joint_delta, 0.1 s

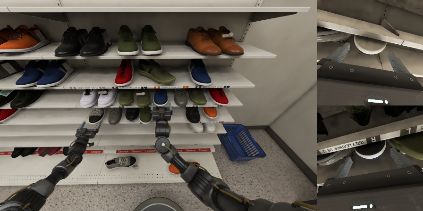R joints 23 -8 -46 85 47 -19 -4, 677 -19 889, 100 0 1, 0 100 0, 109. L joints 12 38 -28 64 22 14 48, 647 509 733, 100 3 1, -3 100 0, 110. Torso joints 672. Base. Head 0 42. Camera 135 0 1375, 74 0 -67, 0 -100 0

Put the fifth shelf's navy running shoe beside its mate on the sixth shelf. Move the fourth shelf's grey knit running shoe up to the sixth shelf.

R533493520445468507533500 L542483495449480514497500 B500500500 E500500
